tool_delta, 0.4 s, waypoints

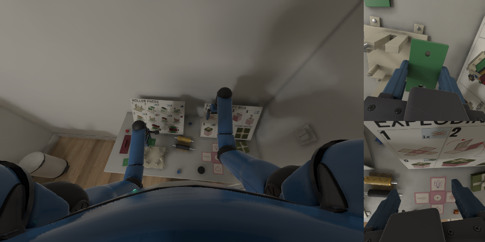R 229 701 470, 0 100 0, 100 0 6, 94. L -249 834 347, -1 100 0, 10 0 99, 55. Base. Camera 957, 0 85 53, 100 0 0

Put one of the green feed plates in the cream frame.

R500500500 L463479505501499505490 B500500500
